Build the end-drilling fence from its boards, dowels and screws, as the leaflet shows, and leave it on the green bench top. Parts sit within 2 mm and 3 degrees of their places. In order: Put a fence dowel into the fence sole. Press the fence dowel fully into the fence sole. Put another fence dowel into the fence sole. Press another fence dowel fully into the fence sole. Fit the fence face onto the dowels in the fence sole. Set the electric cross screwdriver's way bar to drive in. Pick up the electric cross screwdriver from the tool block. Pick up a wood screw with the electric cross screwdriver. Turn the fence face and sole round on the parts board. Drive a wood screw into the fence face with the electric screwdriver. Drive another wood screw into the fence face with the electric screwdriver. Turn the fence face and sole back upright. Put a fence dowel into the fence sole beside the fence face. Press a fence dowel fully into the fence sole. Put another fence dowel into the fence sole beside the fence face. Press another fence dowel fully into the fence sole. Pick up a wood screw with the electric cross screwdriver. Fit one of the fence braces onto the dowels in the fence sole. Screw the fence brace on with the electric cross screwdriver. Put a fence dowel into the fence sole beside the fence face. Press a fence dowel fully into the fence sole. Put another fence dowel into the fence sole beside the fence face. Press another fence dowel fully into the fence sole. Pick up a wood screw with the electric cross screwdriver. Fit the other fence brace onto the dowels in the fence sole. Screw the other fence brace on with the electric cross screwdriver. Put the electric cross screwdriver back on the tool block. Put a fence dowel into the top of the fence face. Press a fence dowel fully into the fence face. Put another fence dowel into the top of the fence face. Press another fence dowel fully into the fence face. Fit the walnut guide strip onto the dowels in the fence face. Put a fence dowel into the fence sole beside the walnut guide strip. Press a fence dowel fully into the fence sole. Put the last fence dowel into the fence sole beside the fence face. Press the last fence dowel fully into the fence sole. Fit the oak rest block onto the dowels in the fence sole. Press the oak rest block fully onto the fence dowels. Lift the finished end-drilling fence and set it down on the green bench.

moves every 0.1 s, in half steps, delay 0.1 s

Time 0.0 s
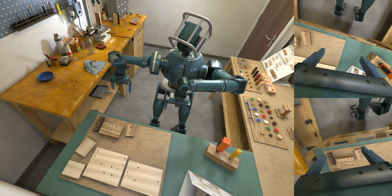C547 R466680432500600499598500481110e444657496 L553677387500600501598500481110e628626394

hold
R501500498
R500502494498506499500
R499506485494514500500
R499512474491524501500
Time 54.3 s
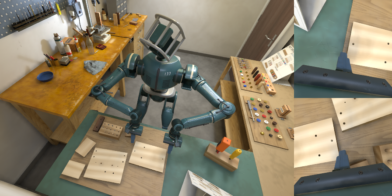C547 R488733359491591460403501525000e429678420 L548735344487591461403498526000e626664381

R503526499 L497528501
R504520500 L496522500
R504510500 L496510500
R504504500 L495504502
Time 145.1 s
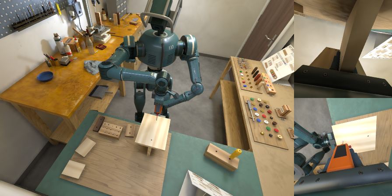C547 R526665383501600499478499403042e455620405 L523717373474499403597501474018e601678438

R498542499
hold
hold
hold
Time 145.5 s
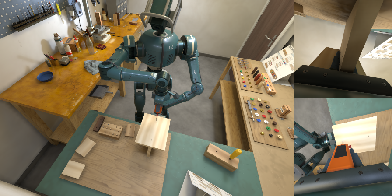C547 R526666383501600499478499402042e455620405 L523717373474499403597501474018e601678438

hold
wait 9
R498532499
R498520499
R498500499
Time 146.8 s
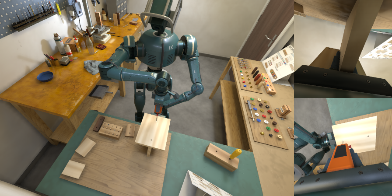C547 R526666383501600499478499403042e455620405 L523717373474499403597501474018e601678438

R498478499
R500458500
R502446501
R500456500
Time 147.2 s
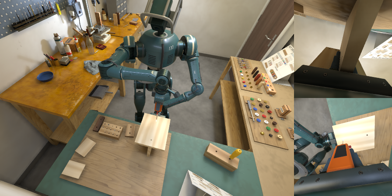C547 R526660383501600500475501403042e455618405 L523717373474499403597501474018e601678438

R500470500
hold
R500494500
hold
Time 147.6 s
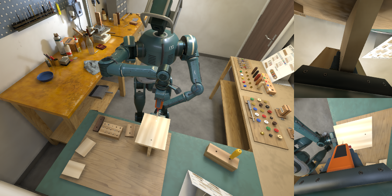C547 R526654383501600500476501403042e456615406 L523717373474499403597501474018e601678438

hold
hold
R500500500
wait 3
R481496499500508500500
R456494498500518500500
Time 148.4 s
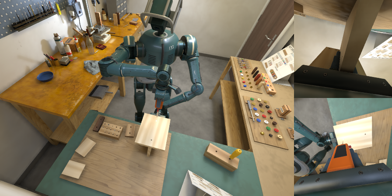C547 R526655383501600500475500403042e456615406 L523717373474499403597501474018e601678438

R424496497500532500500
R401504497500542500500
R390516497500548500500
R387526498501548503500
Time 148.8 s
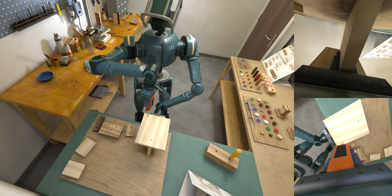C547 R506656382501600500447500415042e438617412 L523717373474499403597501474018e601678438

R387532498501548503500
R390536497500548500500e420520553
R392544497500546500500e427520556
R394550498501544503500e433524558
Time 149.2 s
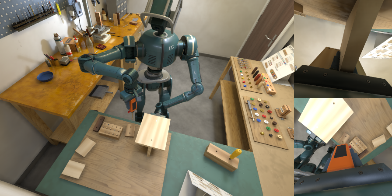C547 R484663381501600500423500436042e424620420 L523717373474499403597501474018e601678438

R402560499501542503500e443528555
R409566498499540502500e452524552
R422578498500534500500
R436582499500526500500
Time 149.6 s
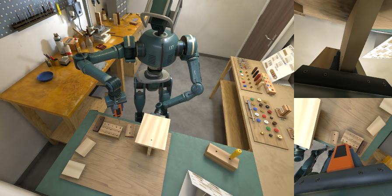C547 R464677381500600500407500462042e411626432 L523717373474499403597501474018e601678438

R458570499499516502500
R478550500499510502500
R491524501
hold
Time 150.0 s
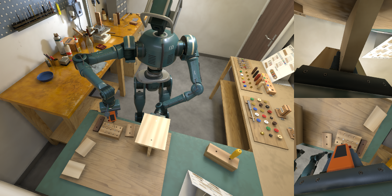C547 R456691381499600500404500473042e407630438 L523717373474499403597501474018e601678438

hold
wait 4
R501500498
hold
R499504497501500498500
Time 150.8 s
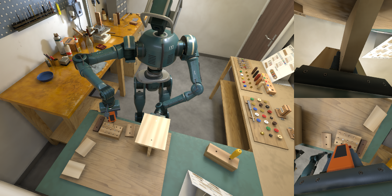C547 R456691381499600500404499473042e407631438 L523717373474499403597501474018e601678438

R499506497
R498508495499502497500
R498508495
R497508497
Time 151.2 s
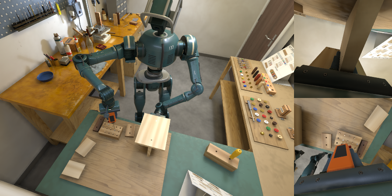C547 R456692380501600500404501474042e407631438 L523717373474499403597501474018e601678438

R499508497
R501508498501500498500
R500508500
R500506500
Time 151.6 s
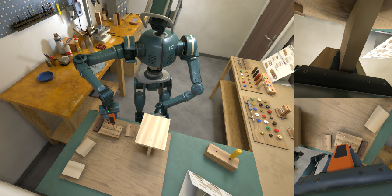C547 R455694379502600500403501474042e407632438 L523717373474499403597501474018e601678438

R500504500
R499506502
R500508500
R500508500
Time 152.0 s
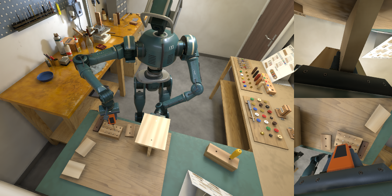C547 R455695379502600500403502474042e408632438 L523717373474499403597501474018e601678438

R500508500
R500498500 L500498500500500500500
hold
hold
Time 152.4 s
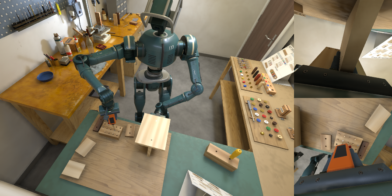C547 R455696380502600500403502474042e408632438 L523717373474499403597501474018e601678438

hold
hold
hold
R500504500
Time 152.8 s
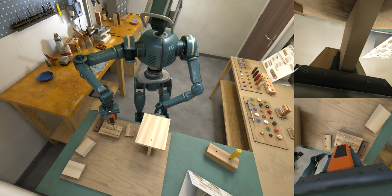C547 R455696379502600500403502474042e407632438 L523717373475499403597501475018e601678438

R500506500
R500508500
R500506500
R500502500
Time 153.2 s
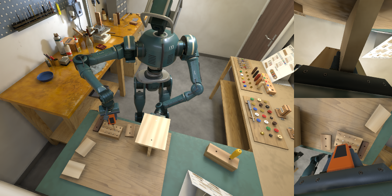C547 R455696379502600500403502474042e408632438 L524717373475499403597501475018e601678438

R500496500
R500490500
R500482500
R500476500
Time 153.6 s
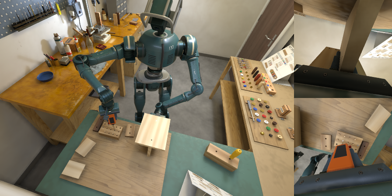C547 R455695379502600500403502474042e407632438 L523717373475499403597501475018e601678438

R500474500
R500474500
R500472500
R502470501
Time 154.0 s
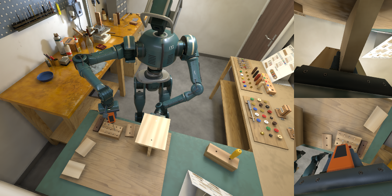C547 R455690379502600500403502474042e407631438 L524717373475499403597501475018e601678438

R502470501
R500472500
R500476500
R500486500
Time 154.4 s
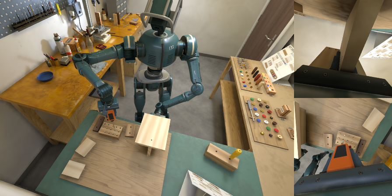C547 R455684380502600500403502474042e407630438 L524717373475499403597501475018e601678438

hold
R500498500
hold
R500494500
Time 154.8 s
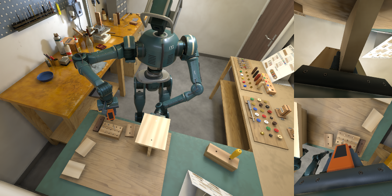C547 R455683379502600500403502474042e407629438 L524717373475499403597501475018e601678438

R503480499
R508458495
R521432489
R532414482499500502500
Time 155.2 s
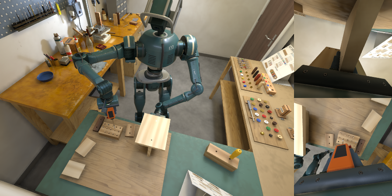C547 R456677379502600500403502474042e408628437 L523717373475499403597501475018e601678438

R548408475e535464458
R559414469
R569424464
R577434461
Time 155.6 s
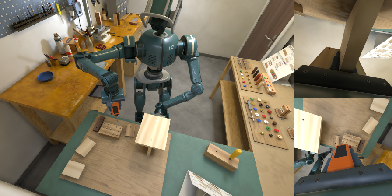C547 R467658373501600500404501474042e415622428 L523717373475499403597501475018e601678438

R585440457
R587450456
R591460453497498501500
R593470452
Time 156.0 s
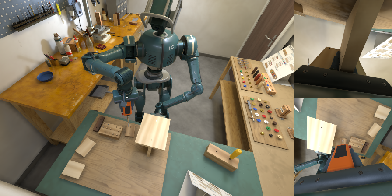C547 R485646364501600501404501474042e432615416 L523717373475499403597501475018e601678438

R595480453
R596490451
R591508453497500501500
R580524458
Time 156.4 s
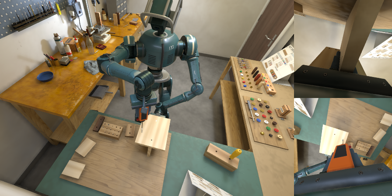C547 R508644352500600500404501473042e460611406 L524717373475499403597501475018e601678438

R558532471
R533530480
R512518492
R503506497500498500500
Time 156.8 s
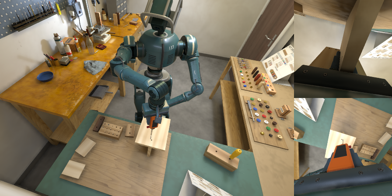C547 R517649348500600500404500473042e470613404 L524717373474499403597501474018e601678438

hold
hold
hold
hold
hold
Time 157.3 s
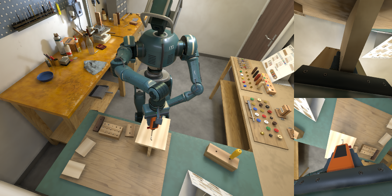C547 R517650347500600500404500472042e471613404 L524717373475499403597501475018e601678438

R501502503
R502506505
R505512510500502500500
R506516513
R507518511
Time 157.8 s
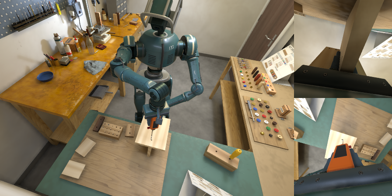C547 R518652348500600500404500473042e470614404 L524717373475499403597501475018e601678438

R504516506
R501514503
R499516502
R500518500
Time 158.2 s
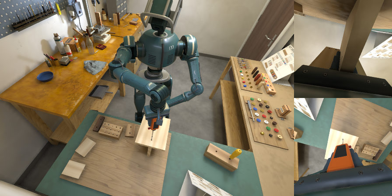C547 R519656350500600500404500473042e469616404 L524717373475499403597501475018e601678438

R500518500
R500514500
R499508502
R501504503 L498498499500500500500
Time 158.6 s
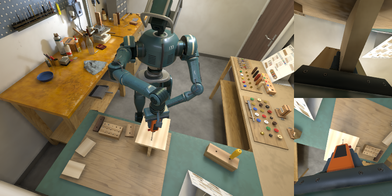C547 R519660349500600500404500473042e468618403 L524717373475499403597501475018e601678438

hold
hold
hold
R499508502
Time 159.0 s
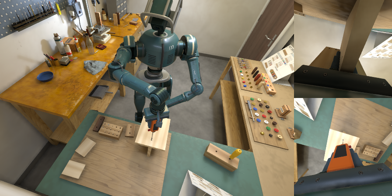C547 R519660350500600499404500473042e468618403 L523717373475499403597501475018e600678438

R499514502
R499520502
R500526500
R500532500
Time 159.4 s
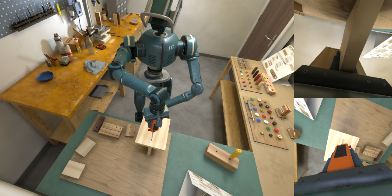C547 R519660350500600499404500473042e467618403 L524717373475499403597501475018e600678438

R498536499
R498540499
R498542499
hold
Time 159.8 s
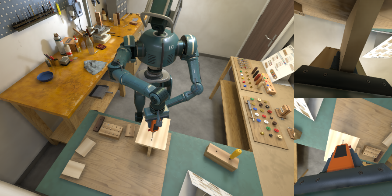C547 R519660350500600498404500473042e467618403 L524717373475498403597501475018e600678438

R500544500
R500544500
hold
R498544499
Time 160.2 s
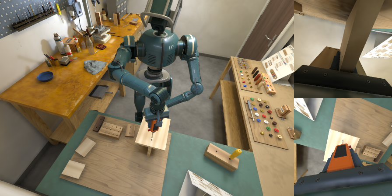C547 R519660350500600497404499473042e467619403 L524717373475498403597501475018e600678438

hold
R500544500
R500544500 L500500500
R500544500
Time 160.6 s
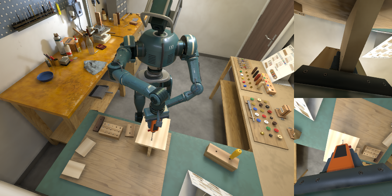C547 R519661350500600497404499473042e467619403 L524717373475498403597501475018e600678438

hold
R500544500
hold
R500544500
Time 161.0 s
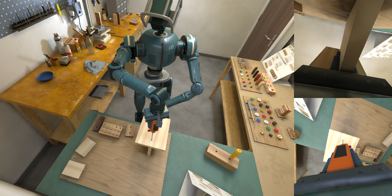C547 R519661350500600497404499473042e467619403 L524716373475498403597501475018e600678438

hold
R500544500
R500544500
R500544500
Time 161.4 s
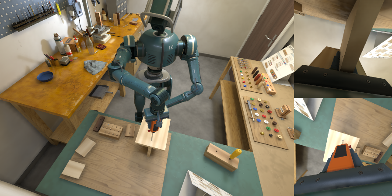C547 R519662350500600497404499472042e467619403 L524716373475498403597501475018e600678438

hold
R500544500
hold
R498544499
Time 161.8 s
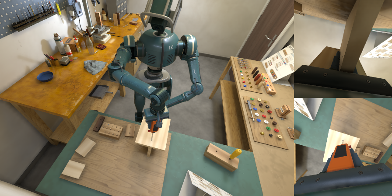C547 R519662350499600497404499472042e467619403 L524716373475498403597501475018e600678438

R498544499
hold
R500544500
R500544500
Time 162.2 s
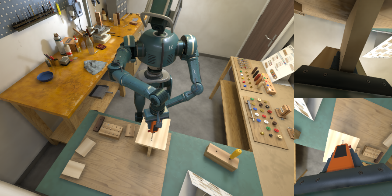C547 R519662350500600497404499472042e467619403 L524716373475498403597501475018e600678438

R500544500
hold
R500544500
R500544500
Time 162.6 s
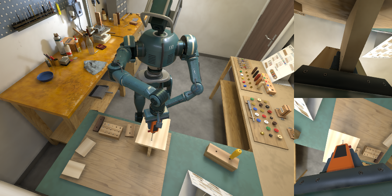C547 R519663350500600497404499472042e467620403 L524716373475498403597501475018e600678438

L498502499500500500500
R498544499
R498544499
R498546499
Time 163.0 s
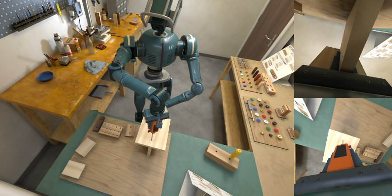C547 R519663350499600497404499472042e467620403 L524716373475498403597501475018e600678438

hold
hold
hold
R500544500
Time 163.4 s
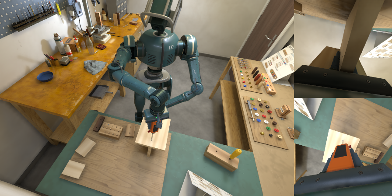C547 R519663350500600497404499472042e467620403 L524716373475498403597501475018e600678438

hold
hold
hold
R498544499
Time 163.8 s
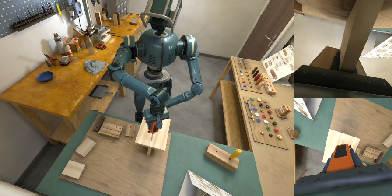C547 R519664350499600497404499472042e467620403 L524716373475498403597501474018e600678438

hold
R498544499
R500546500
hold
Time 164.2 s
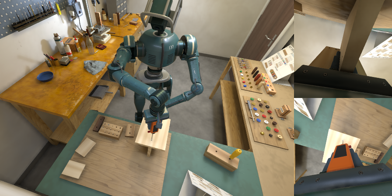C547 R519664350500600497404499472042e467620403 L524716373475498403597501474018e600678438

hold
R498546499
hold
R498546499
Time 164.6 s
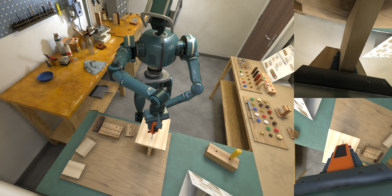C547 R519664350499600497404499472042e467620403 L524716373475498403597501474018e600678438

hold
hold
R498546499
hold
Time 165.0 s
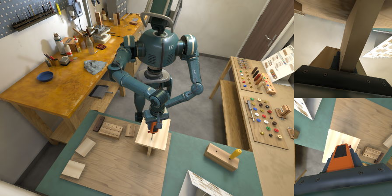C547 R519665350499600497404499471042e466621403 L524716373474498403597501474018e600678438

R498546499
hold
R498546499
hold
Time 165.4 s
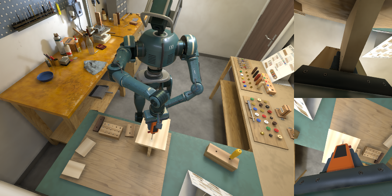C547 R519665350499600497404499471042e466621403 L524716373474498403597501474018e600678438

R498546499
hold
R498546499
hold
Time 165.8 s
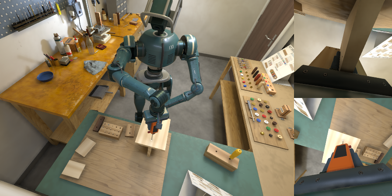C547 R519665350499600497404499471042e466621403 L524716373474498403597501474018e600678438

R498546499
R498546499
hold
R498546499
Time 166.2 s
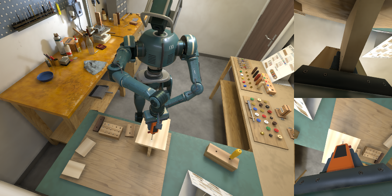C547 R519665350499600497404499471042e466621403 L524716373474498403597501474018e600678438

hold
R498548499
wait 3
R498538499
R498526499
R498506499
